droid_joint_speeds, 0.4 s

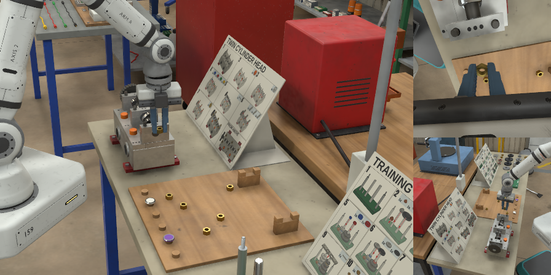R joints -58 14 121 0 45 -73, 285 356 152, 1 0 -100, 75 66 1, 16. Torso joints 491. Base. Camera 1042 -884 871, -40 80 -46, 89 46 2

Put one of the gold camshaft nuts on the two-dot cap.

[-0.32, -0.06, -0.10, 0.01, 0.16, -1.52, 1.00, 0.000, 0.000, 0.000, 0.000]
